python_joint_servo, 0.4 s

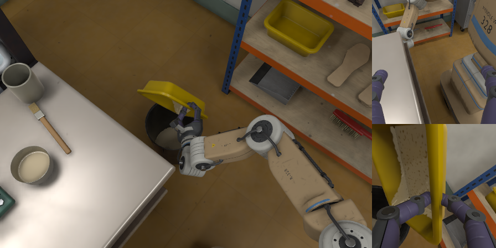R joints 78 36 -112 75 -30 -81 -149, 574 -486 526, 64 -71 -31, -46 -67 59, 0, tips 0 -8 145, 0 7 145. L joints 109 38 -55 91 -84 49 146, 383 103 903, -27 -80 -54, -94 33 -1, 126, tips 0 75 146, 0 -74 147. Torso joints 196. Camera 278 -80 1516, 24 -33 -91, -78 -62 1
right.servo_j([1.357, 0.637, -1.962, 1.303, -0.519, -1.413, -2.602])
right.gripper.move(0.000)
right.move_thumb(0.000, -0.008, 0.145)
right.move_index(0.000, 0.007, 0.145)
left.servo_j([1.895, 0.660, -0.961, 1.581, -1.461, 0.853, 2.555])
left.gripper.move(0.126)
left.move_thumb(0.000, 0.075, 0.146)
left.move_index(0.000, -0.074, 0.147)
torso.move(0.196)

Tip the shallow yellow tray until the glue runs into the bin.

right.servo_j([1.357, 0.636, -1.963, 1.304, -0.517, -1.415, -2.600])
right.move_thumb(0.000, 0.012, 0.133)
right.move_index(0.000, -0.023, 0.127)
